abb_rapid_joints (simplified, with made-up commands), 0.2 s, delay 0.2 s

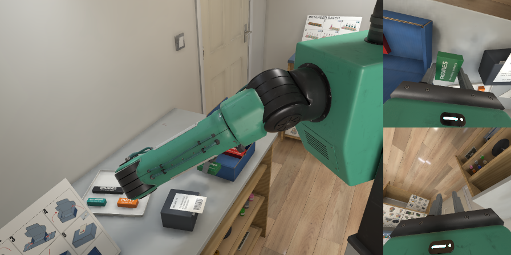R joints 36 68 -71 130 33 -69 68, 436 -302 939, 38 0 -92, -1 100 0, 26. L joints 28 56 -59 127 34 -92 103, 426 293 921, 22 19 -96, -66 75 0, 53. Torso joints 788. Base. Camera -440 587 1649, 83 -23 -52, -31 -95 -7
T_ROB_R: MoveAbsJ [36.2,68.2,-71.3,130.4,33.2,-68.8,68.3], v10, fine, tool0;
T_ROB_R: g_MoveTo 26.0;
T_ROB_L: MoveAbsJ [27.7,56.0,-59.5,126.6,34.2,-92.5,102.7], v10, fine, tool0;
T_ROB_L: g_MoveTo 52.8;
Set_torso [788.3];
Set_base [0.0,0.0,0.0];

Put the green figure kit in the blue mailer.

T_ROB_R: MoveAbsJ [36.2,68.2,-71.3,130.4,33.3,-68.8,68.3], v10, fine, tool0;
T_ROB_L: MoveAbsJ [28.2,55.7,-58.9,130.6,35.1,-96.4,104.1], v150, fine, tool0;
T_ROB_L: g_MoveTo 44.2;
Set_base [0.0,0.1,0.0];
